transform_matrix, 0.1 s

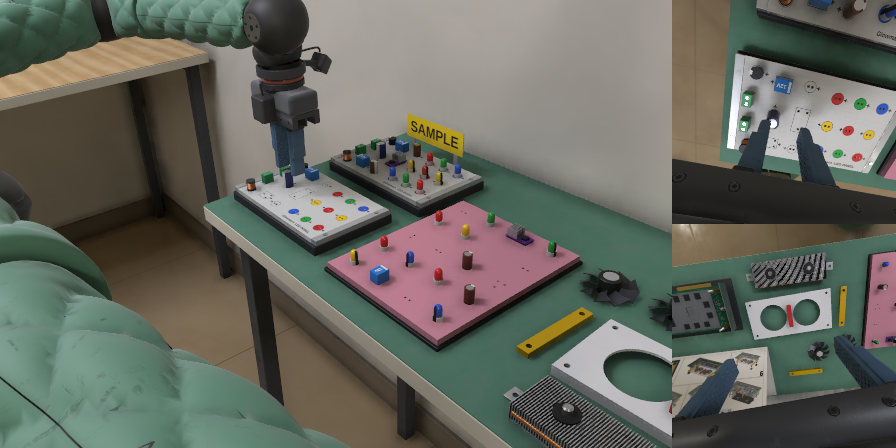R 560 -624 247, 0 0 -100, 0 100 0, 110. L 584 -7 53, 0 0 -100, -11 -99 1, 31. Base. Camera 47 -723 459, 57 65 -50, 73 -68 -5
right matrix: -1.000 0.000 -0.002 0.560 0.000 1.000 0.001 -0.624 0.002 0.001 -1.000 0.247; gripper: 0.110
left matrix: 0.994 -0.106 -0.002 0.584 -0.106 -0.994 -0.005 -0.007 -0.002 0.005 -1.000 0.053; gripper: 0.031
base: 0.000 0.000 0.000

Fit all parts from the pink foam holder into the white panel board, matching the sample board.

right matrix: -1.000 0.000 -0.003 0.560 0.000 1.000 0.002 -0.624 0.003 0.002 -1.000 0.247
left matrix: 0.994 -0.107 -0.002 0.574 -0.107 -0.994 -0.005 -0.043 -0.001 0.006 -1.000 0.056
